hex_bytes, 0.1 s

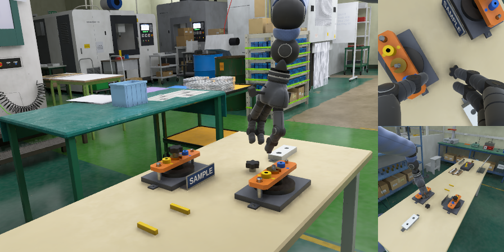R 199 305 969, -23 97 1, -27 -7 96, 52, tips 0 -38 176, 15 37 178, -15 36 178. Base. Camera 417, -1 25 97, 100 6 0

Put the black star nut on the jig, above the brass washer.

82489189D81870B969A7C800800800800800800800800800800800800
